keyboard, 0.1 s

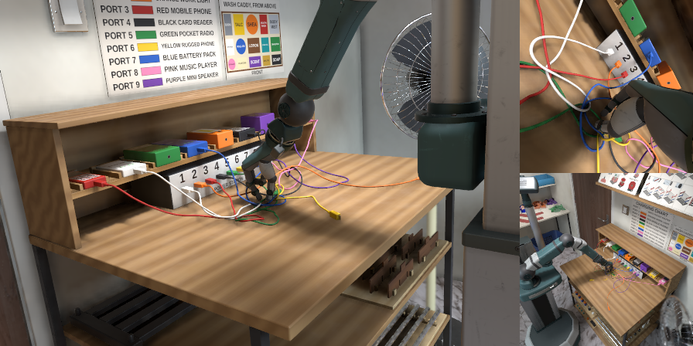R -18 320 1028, 10 98 14, -83 0 55, 3, tips 15 34 124, 16 60 126, 6 44 74. Base. Camera 1117, -2 25 97, 100 8 0

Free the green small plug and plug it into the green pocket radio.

> x3
